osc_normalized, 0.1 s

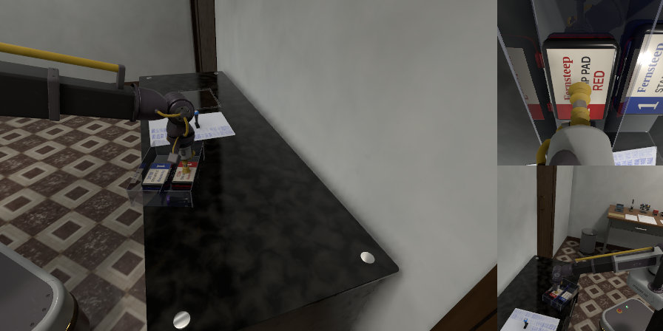R 420 559 17, 0 0 -100, -77 -64 0, 0. Camera 825 97 471, -33 74 -58, 90 43 3

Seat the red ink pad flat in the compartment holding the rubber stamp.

[0.000, 0.000, -0.002, 0.000, -0.004, 0.000, 1.00]
